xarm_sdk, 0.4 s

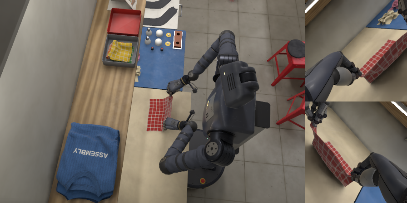R 320 -262 140, 19 11 -98, 85 48 22, 0, tips 14 43 125, 22 53 127, 4 49 126, -13 47 122, -28 49 109. L 305 -35 140, 21 -4 -98, -96 18 -22, 0, tips 11 -48 122, 21 -48 125, 3 -53 128, -12 -48 121, -27 -49 109. Base. Camera 326 516 1784, 6 -39 -92, -98 -19 1
right.set_servo_cartesian([320.1, -261.7, 140.4, 167.2, 0.0, 119.3])
right.set_gripper_position(0)
right.move_thumb(14.5, 43.3, 124.9)
right.move_index(21.9, 53.5, 126.6)
right.move_middle(4.4, 49.5, 126.5)
right.move_ring(-12.9, 47.0, 122.0)
right.move_little(-27.8, 48.7, 109.2)
left.set_servo_cartesian([305.1, -35.0, 140.1, -167.3, -0.1, -100.8])
left.set_gripper_position(0)
left.move_thumb(10.6, -48.3, 122.4)
left.move_index(20.9, -47.8, 124.8)
left.move_middle(3.2, -52.9, 127.7)
left.move_ring(-12.1, -47.7, 121.0)
left.move_little(-27.1, -48.9, 109.2)
base.move(0.0, 0.0, 0.0)

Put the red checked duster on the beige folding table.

right.set_servo_cartesian([299.7, -263.3, 111.2, 171.3, 0.0, 117.0])
right.move_thumb(16.5, 59.1, 119.0)
right.move_index(20.0, 39.2, 121.3)
right.move_middle(4.8, 43.5, 123.4)
right.move_little(-27.5, 49.5, 109.6)
left.set_servo_cartesian([285.0, -36.4, 111.4, -171.0, -0.1, -100.8])
left.move_thumb(15.9, -59.0, 118.8)
left.move_index(19.8, -39.4, 121.7)
left.move_middle(4.4, -43.9, 123.5)
left.move_little(-27.0, -48.9, 109.2)
base.move(-0.1, 0.0, 0.0)
